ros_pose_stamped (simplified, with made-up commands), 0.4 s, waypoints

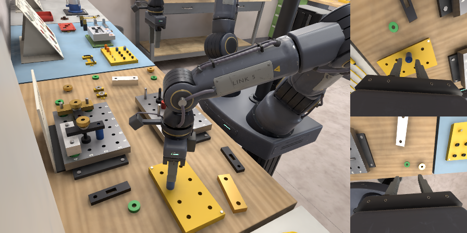R 285 -382 173, 0 0 -100, 0 -100 0, 50. L 509 241 84, 0 0 -100, -49 -87 0, 35. Base. Camera 733 600 540, -42 -70 -57, -88 46 8
right_pose: {position: {x: 0.2851, y: -0.3817, z: 0.1725}, orientation: {x: -1.000, y: -0.001, z: 0.002, w: 0.001}}
right_gripper: {position: 0.0503}
left_pose: {position: {x: 0.5094, y: 0.2405, z: 0.0842}, orientation: {x: -0.967, y: 0.255, z: 0.001, w: 0.001}}
left_gripper: {position: 0.0354}
base: {forward: 0.0000, left: 0.0000, turn_left: 0.000}

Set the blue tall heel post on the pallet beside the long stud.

right_pose: {position: {x: 0.2850, y: -0.3818, z: 0.1725}, orientation: {x: -1.000, y: -0.001, z: 0.002, w: 0.001}}
left_pose: {position: {x: 0.5094, y: 0.2384, z: 0.0506}, orientation: {x: -0.967, y: 0.255, z: 0.001, w: 0.000}}
base: {forward: 0.0002, left: -0.0001, turn_left: 0.000}
